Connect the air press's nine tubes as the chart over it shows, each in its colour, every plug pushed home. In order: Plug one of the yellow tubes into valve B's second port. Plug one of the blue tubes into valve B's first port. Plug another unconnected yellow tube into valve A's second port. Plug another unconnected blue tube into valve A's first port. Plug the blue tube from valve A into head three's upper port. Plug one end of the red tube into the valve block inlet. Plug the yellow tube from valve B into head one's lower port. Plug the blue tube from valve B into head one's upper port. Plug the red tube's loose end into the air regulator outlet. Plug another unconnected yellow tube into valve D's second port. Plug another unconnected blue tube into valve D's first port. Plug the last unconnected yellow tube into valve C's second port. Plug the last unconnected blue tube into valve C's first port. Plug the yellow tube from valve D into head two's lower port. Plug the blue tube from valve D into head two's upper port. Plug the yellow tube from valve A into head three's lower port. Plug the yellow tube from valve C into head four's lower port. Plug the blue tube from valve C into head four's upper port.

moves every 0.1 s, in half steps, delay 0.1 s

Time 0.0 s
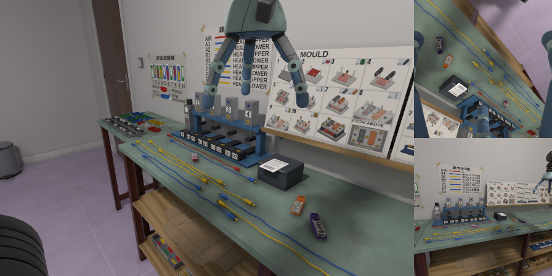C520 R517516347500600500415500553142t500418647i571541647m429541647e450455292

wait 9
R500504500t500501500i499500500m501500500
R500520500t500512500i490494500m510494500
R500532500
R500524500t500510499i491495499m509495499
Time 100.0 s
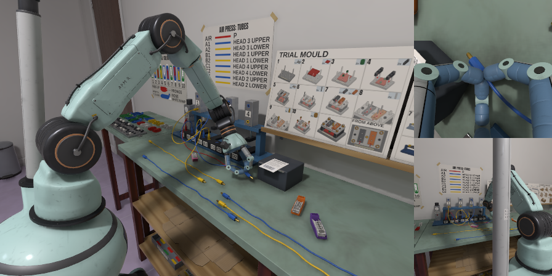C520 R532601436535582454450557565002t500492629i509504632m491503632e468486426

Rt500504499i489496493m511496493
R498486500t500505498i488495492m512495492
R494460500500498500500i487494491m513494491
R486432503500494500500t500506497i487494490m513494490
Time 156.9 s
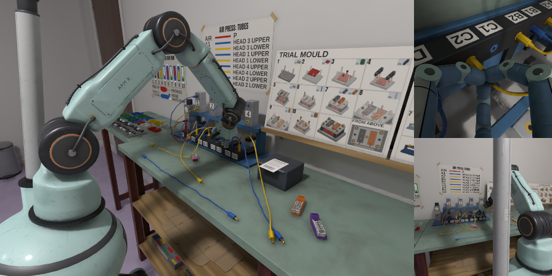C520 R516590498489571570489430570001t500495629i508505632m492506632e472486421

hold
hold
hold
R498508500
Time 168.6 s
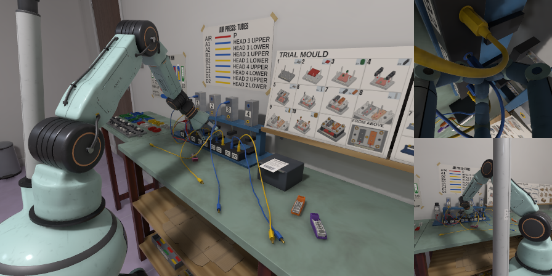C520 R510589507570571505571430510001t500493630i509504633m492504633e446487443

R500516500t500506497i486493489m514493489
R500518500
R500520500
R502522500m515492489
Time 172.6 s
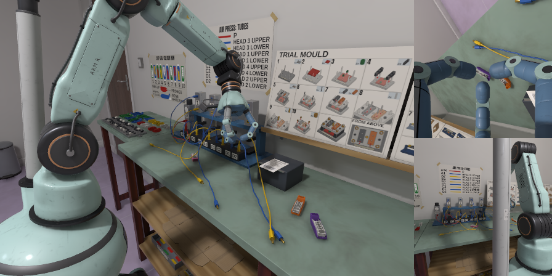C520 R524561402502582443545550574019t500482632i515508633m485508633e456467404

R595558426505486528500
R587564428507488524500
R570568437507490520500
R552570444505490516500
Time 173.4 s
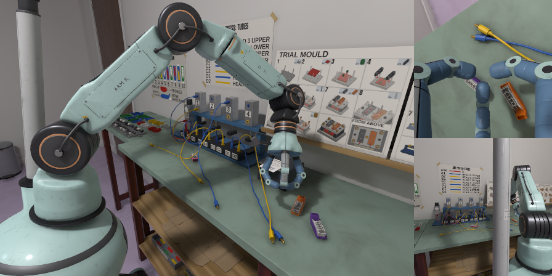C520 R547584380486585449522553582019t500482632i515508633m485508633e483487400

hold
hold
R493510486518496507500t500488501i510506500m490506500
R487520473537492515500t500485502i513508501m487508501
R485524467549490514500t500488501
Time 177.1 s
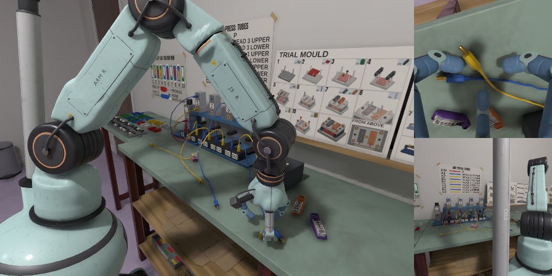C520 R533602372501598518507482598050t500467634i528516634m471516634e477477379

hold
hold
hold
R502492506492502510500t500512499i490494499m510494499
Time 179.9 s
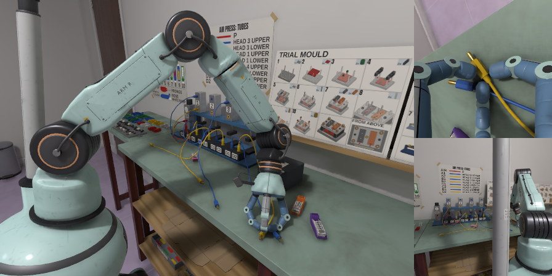C520 R533607370483584448527554579018t500483632i515508632m485508632e487491398

Rt500505500i496499500m504499501
hold
Rt500505500i495499500m504499501
Rt500499500i496498500m504498500
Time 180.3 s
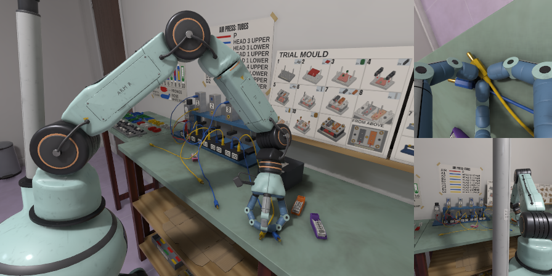C520 R533607369483584448527555579011t500485633i512507632m489506632e487491398

Ri496498500m500501500
Rt500501499i498499499m502499499
Rt500504498i496498497m505499497
hold
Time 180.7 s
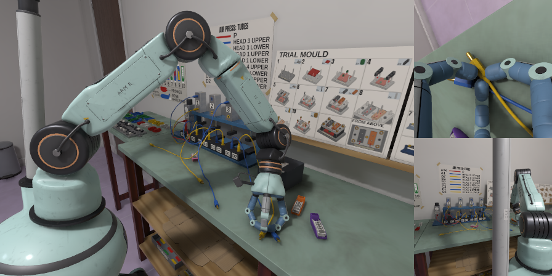C520 R533607370483584448527555579010t500485632i511505633m489505632e487491398

R500502498t500504499
R498496498i495498496m506498497
R498482498
R500464500t500503499i493497495m507497496
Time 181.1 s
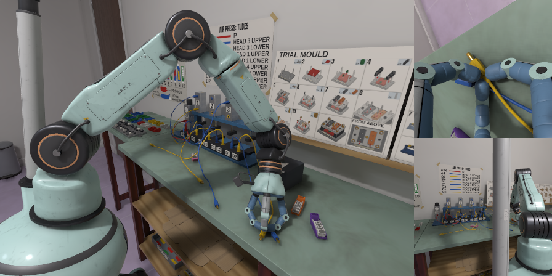C520 R533604369482584448527555579005t500489631i509504631m491504631e486490397

R502464500t500504498i494497496m506497496
R500482500i493497496m507497496
R500496500500500502500t500503498i492497495m508497495
Rt500504499i491496495m509497495
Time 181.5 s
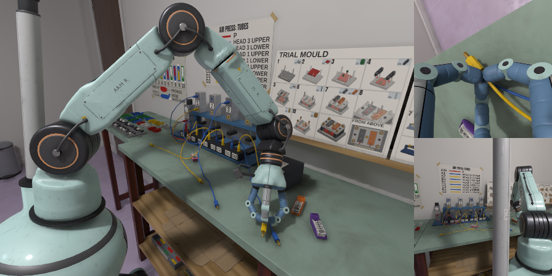C520 R533601369482584448526555579002t500491629i509503631m492503631e484487397

Rt500504499i490496494m510497494
R500484502500498500500t500504498i489496493m511496493
R498458504500492500500t500505497i488495491m512495491
R494428512500484502500t500506497i487494491m513495491
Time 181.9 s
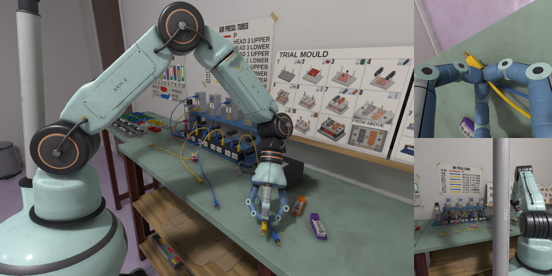C520 R533596370484584448524555580001t500492630i509503632m492503632e482484397

R487402523498476504500
R478388539498470504500m513494490
R468388555498464506500i487494490
R461396572498460508500t500507496m513494489
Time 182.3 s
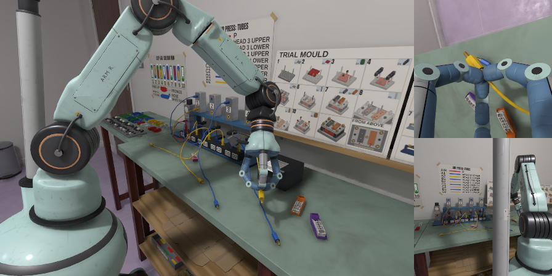C520 R529574378494583445504556583001t500492630i508503633m492503633e465471399

R453406584496456508500
R446418592494452508500
R442426600494448508500
R440434605494446508500
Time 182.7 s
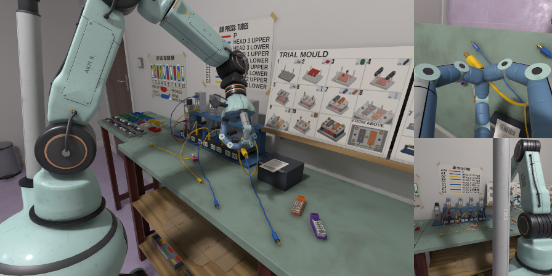C520 R518555397510581442471558576001t500493630i508503633m492503633e445461399

R436444607494444508500
R434452609494444508500
R431456613492442508500
R431466613490440506500
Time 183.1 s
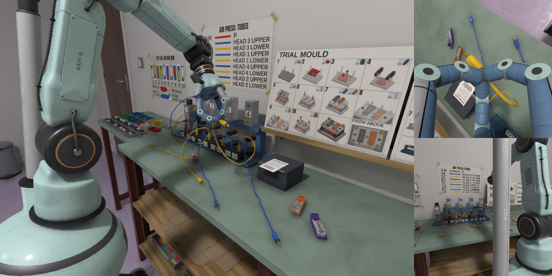C520 R504543421531579447440559553000t500493630i508503633m492503633e434458396

R429476613490438504500
R427484613490440504500
R425492615488440504500
R429500617488442502500
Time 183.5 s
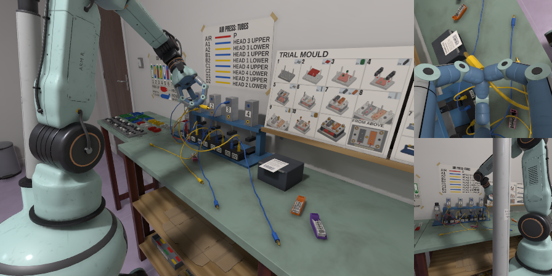C520 R488539446551576459422561515000t500493630i508503633m492503633e431457397

R431508619488442500500
R441516619490442498500
R451526622490444496500
R465536628488446496500
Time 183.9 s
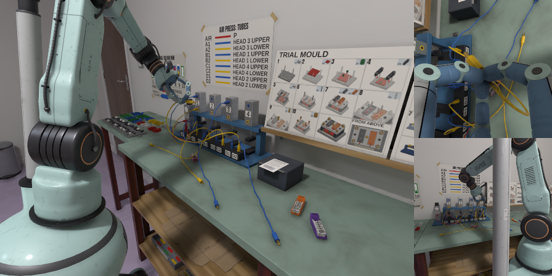C520 R476541472566572478425562475000t500493630i508503633m492503633e430460409

R481548627488448494500
R501558622490452492500
R517566615492456492500
R533570613494458492500
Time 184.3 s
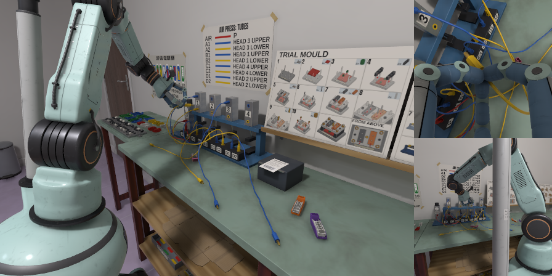C520 R476552499574567496442561446000t500493630i508503633m492503633e429468427

R547568610494460492500
R554560602494464494500
R558550588496472494500
R557540570498478494500
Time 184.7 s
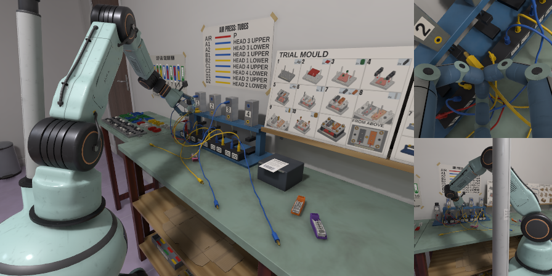C520 R487564521577563511461560430000t500493630i508503633m492503633e433480441

R548528552500484496500
R535516533500490498500
R517508515
hold
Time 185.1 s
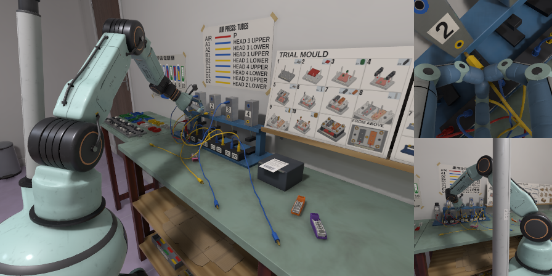C520 R494568529577562516467560427000t500493630i508503633m492503633e436485446

hold
R502502498
R504502500502500500500
R506500504502500498500
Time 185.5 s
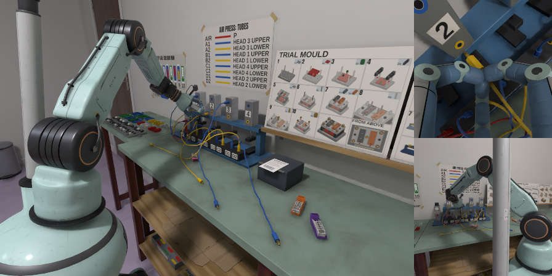C520 R494568529577562517468560427000t500493630i508503633m492503633e436485446

R506500504502500498500
R506500504502500498500
R508500504502500498500
R508500504502500498500
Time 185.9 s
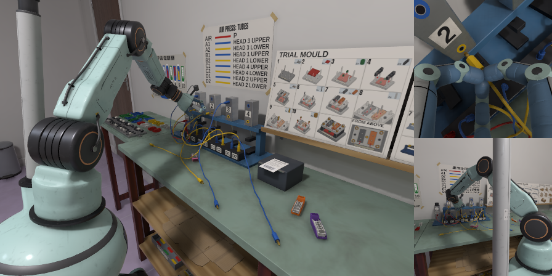C520 R496568530578560518469562428000t500493630i508503633m492503633e436486446

R506500506502500498500
R506500506
R508502506
R508502506
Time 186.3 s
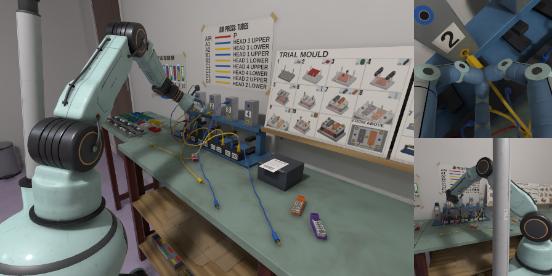C520 R498568531578559518469563428000t500493630i508503633m492503633e437487447

R508500506
R510498508
R510500508
R512502508
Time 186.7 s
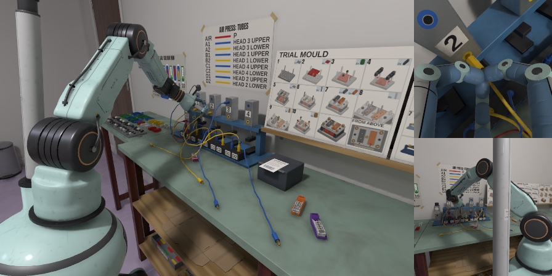C520 R499568532578559518469563428000t500493630i508504633m492504633e437488448

R512500510
R514500509
R516500511
R518502511
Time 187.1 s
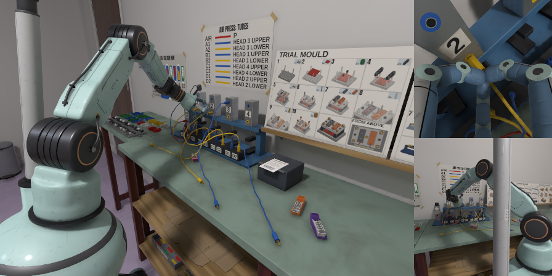C520 R500568533578559518469563428001t500494630i508505633m492505632e438489448

R514502509
hold
Ri486491490m514491490
R512500508
hold
R510500506t500503498i488492491m512492491
R504502500t500497500i495496495m505496495
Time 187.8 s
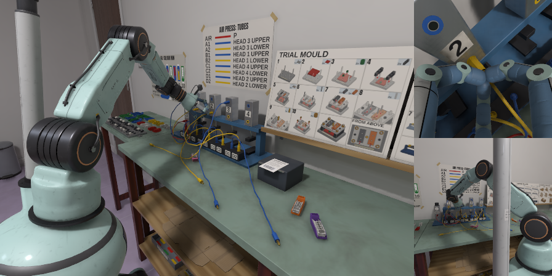C520 R500568534578559518469563428001t500495630i508506632m492506632e438489449

R500502498t500490502i504501499m496501499
R498500498t500489503i507504500m493504500
R496500496i508505501m493505501
R494500494t500496501i505503501
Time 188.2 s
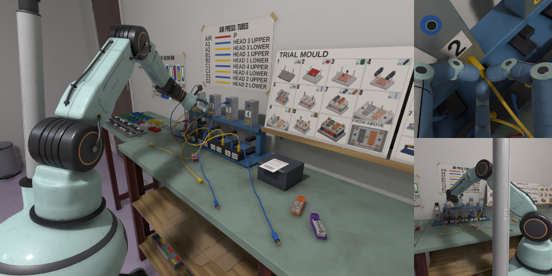C520 R500568533579559518469563428016t500484632i514508632m486508632e438489448

R482490493i502501501m498501501
R464472491500502500500
R441454484500506502500
R421440475502512504500i499500500
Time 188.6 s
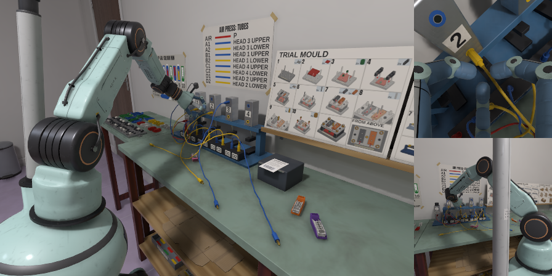C520 R490561530578560516466563430020t500482632i516509633m484509633e434484445

R408438458504518506500m501500500
R405452436504522508500
R410470416504526508500
R420488397506532508500
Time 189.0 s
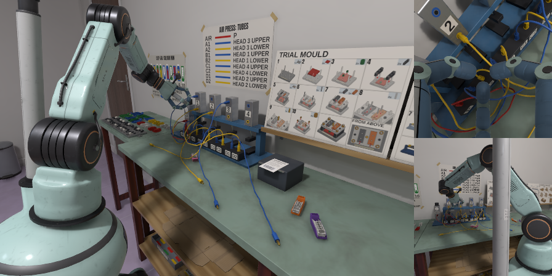C520 R472552517577563508455564438019t500482632i515509633m485509633e426474436

R443502384506536508500
R475510375508538510500
R511514373508540510500
R541514374508542510500
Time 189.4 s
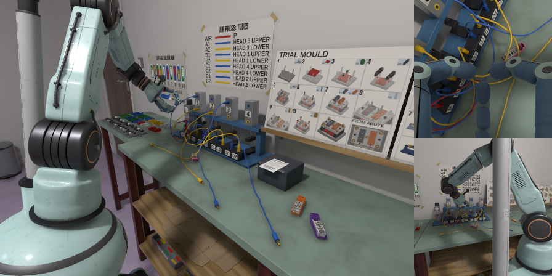C520 R467555487573568490435564460019t500482632i515509633m485509633e426466423

R559514379510544508500
R571514385510546506500
R582514389510548506500
R584514397510548506500
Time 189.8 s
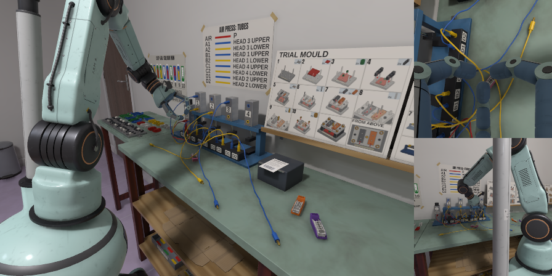C520 R480557465565572476424563486019t500482632i515509633m485509633e432461411

R588516394512550504500
R588520394512550502500
R584522395510550500500
R582526395510548498500
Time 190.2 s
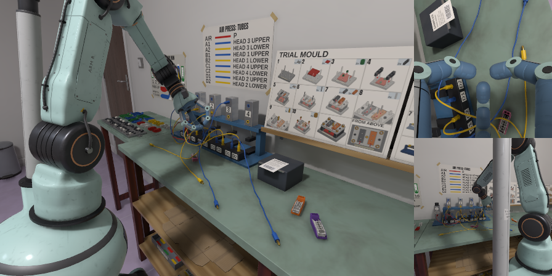C520 R498562441551576461424561521019t500482632i515509633m485509633e437461405

R582532393510548498500
R582536393510548496500
R580540391510548496500
R574544393508544494500
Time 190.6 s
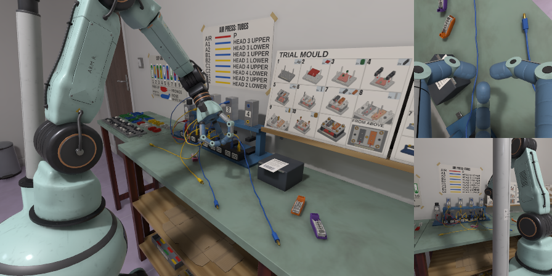C520 R515569418536579451438560551019t500482632i515509633m485509633e445463405

R572552391508544494500
R570556393508542494500
R568560395506538494500
R564566399504534494500
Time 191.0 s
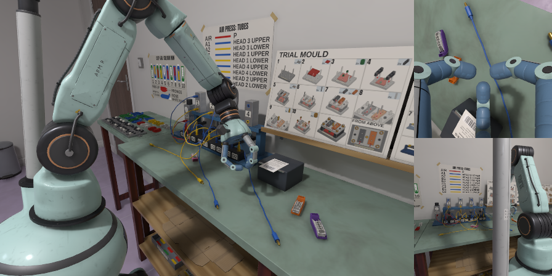C520 R531583392521581446462558572019t500482632i515509633m485509633e460469405

R554572406504530494500
R545574418504524494500
R533570435502520496500
R522560453500514496500
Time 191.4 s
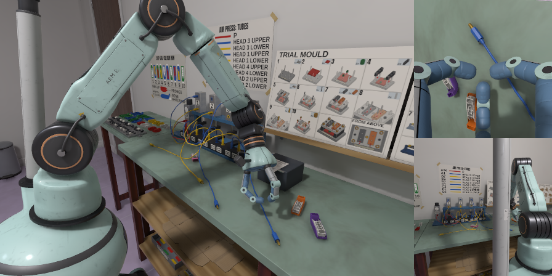C520 R540598376514582444477557579019t500482632i515509633m485509633e475480402

R513542471500506496500
R504520488500502498500
hold
hold
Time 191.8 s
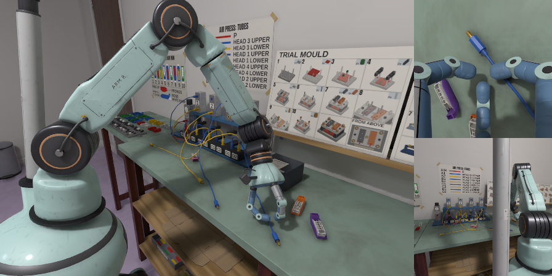C520 R541602374514582444480557579019t500482632i515509633m485509633e480483401

R498504490500510500500
R497508478502518500500
R497510474502522498500
R495510474500522498500
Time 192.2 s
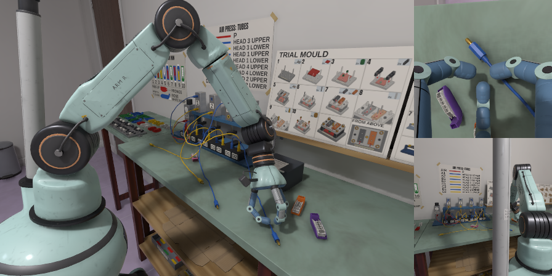C520 R540604369507582443491557582019t500482632i515509633m485509633e482485399

R495514476
R497516480500504500500
R498514488
R498510496
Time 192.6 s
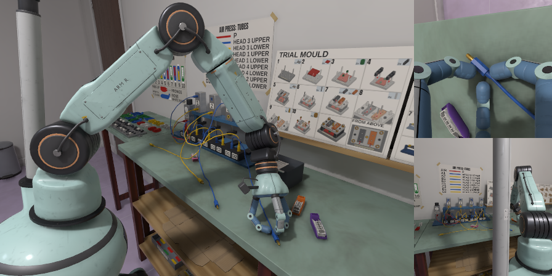C520 R539607366504582443494557582019t500482632i515509633m485509633e484487398

R500506500
Rt500505500i496498500m504497500
Rm505498500
Rt500505500i496498500m505498500
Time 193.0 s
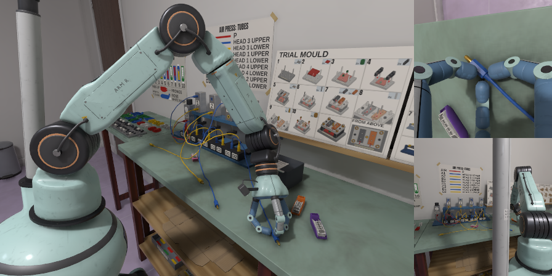C520 R539607366504582443494557582012t500486632i513506632m488507633e484487398

Rt500499500i496498500m505498500
Ri500501500m505497500
Rt500501499i497499498m503498498
R500502498t500504498i495499497m504498496
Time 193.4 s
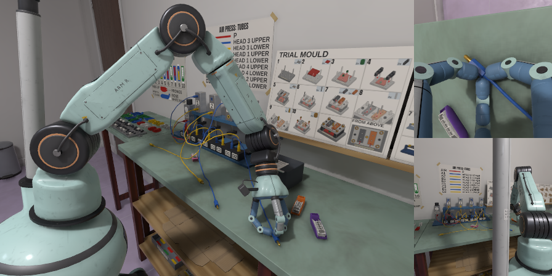C520 R539607366505582443494557582009t500485632i512506632m491505634e484487398

R500496498t500505498i495498497
R500490500
R500474500t500502500m504498497
R500460500i495498497m505498496
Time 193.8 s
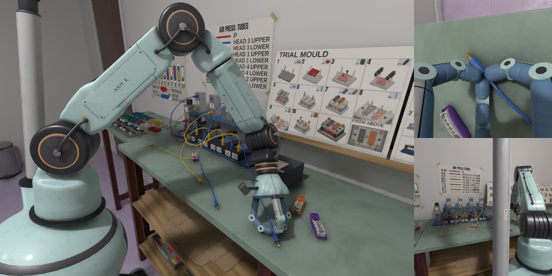C520 R539604366505582443494557582005t500489631i510505632m491504632e483485398

R500472500t500501500i494498497m506498496
Rt500503498i493497495m507497495
R500500500t500504498i492496495m508496495
Rm509496494
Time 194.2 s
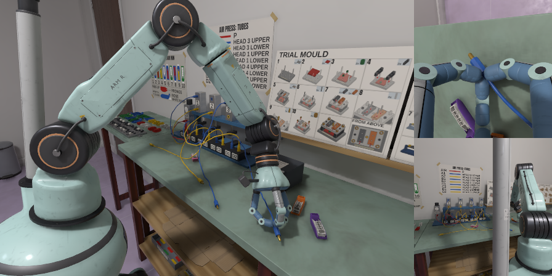C520 R539601366505582443494557582003t500491630i510504632m492503632e481483397

R500494500t500504498i491496494
R500472502498496502500t500504498i490496493m510496493
R496446506498490502500i489496493m511496492
R491422516498482504500
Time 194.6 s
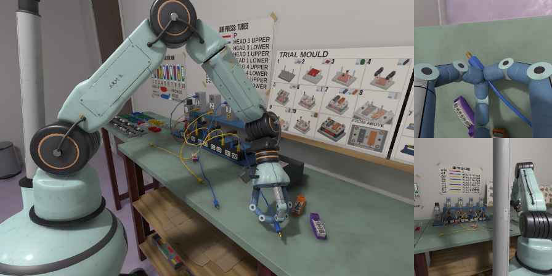C520 R539592367507582443489558581002t500492630i509504632m492503632e477480397

R483402527496476506500t500504498m512495492
R474394541494472506500t500505497i488495491m513495491
R464396556492468508500t500506497i487494491m514494490
R455404568492464508500
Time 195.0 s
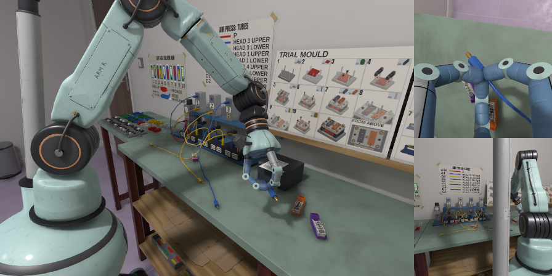C520 R533572375515580442471560575002t500492630i509503632m492503633e460467398

R449412580490460508500
R445422586488458508500t500506496i486494490
R442430592488456510500
R438438597488454510500
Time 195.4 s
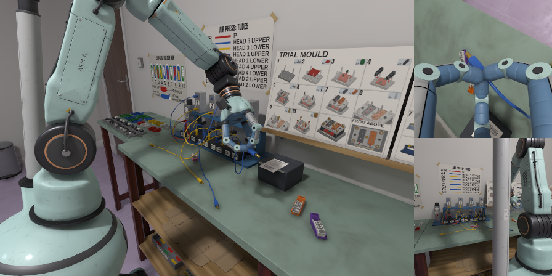C520 R520553396531576443443563553001t500492630i509503633m492503633e440459396

R438444597488452508500
R438450599486452507500
R436454603484450507500
R434460605484450507500
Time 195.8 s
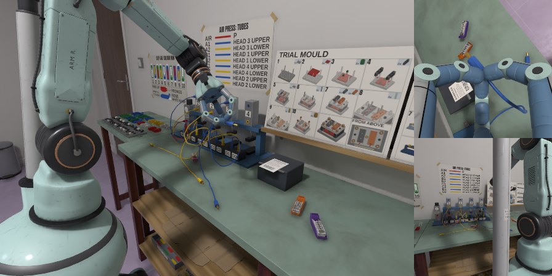C520 R508543415546572448427564525001t500493630i509503633m492503633e430456391

R432466607484450505500
R432472609482450503500
R432478609482450503500
R432486611482450501500
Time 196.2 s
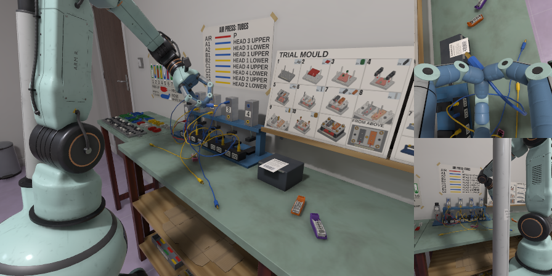C520 R494536438562567460423563487001t500493630i509503633m492503633e429456391

R434492611482452499500
R437498615482452497500
R441502619484454495500
R449508620484456495500
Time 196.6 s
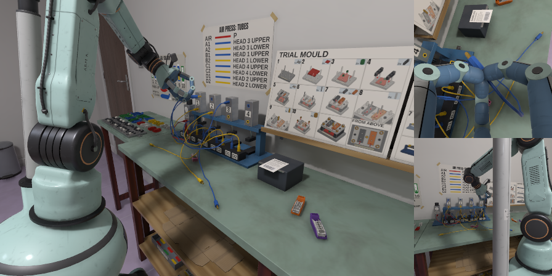C520 R481534463576561475436561453001t500493630i509503633m492503633e429458402

R461514622484458493500
R475520625486460493500
R487526629488462492500
R505532626488464490500
